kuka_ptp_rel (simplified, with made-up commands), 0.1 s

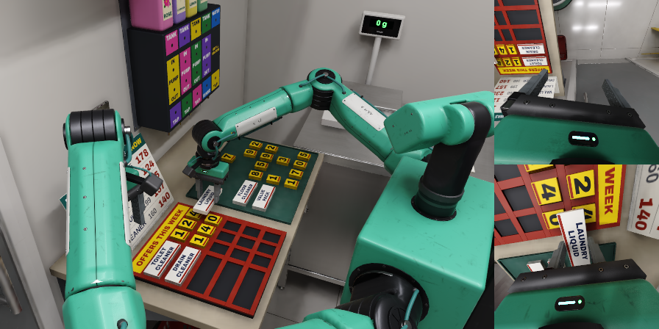R joints 107 22 -112 87 -73 76 -42, 634 -76 966, 0 0 -100, 98 22 0, 43. L joints 128 59 -99 99 -67 109 -137, 520 360 1211, 0 0 -100, 0 100 0, 110. Torso joints 595. Camera 65 701 1730, 41 -72 -56, -85 -52 5

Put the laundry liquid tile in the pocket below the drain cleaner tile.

R: PTP_REL {A1 0.09, A2 -1.81, A3 0.53, A4 1.20, A5 -0.03, A6 -0.30, A7 2.99}
R: GRIP(32.9)
